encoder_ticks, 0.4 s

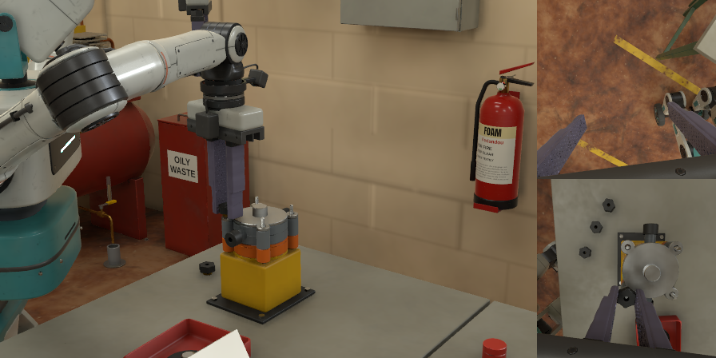R joints 125 33 -104 99 -61 91 20, 426 -136 162, 0 0 -100, 68 -73 0, 26. L joints 3 136 10 87 136 -102 5, 351 445 296, 0 0 -100, 0 -100 0, 128. Torso joints 229. Camera 484 -1299 572, 1 95 -30, 100 -1 -2
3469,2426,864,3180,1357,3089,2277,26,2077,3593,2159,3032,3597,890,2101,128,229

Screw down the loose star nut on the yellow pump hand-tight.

3539,2407,770,3179,1411,3033,2853,0,2075,3595,2161,3030,3598,889,2101,128,228
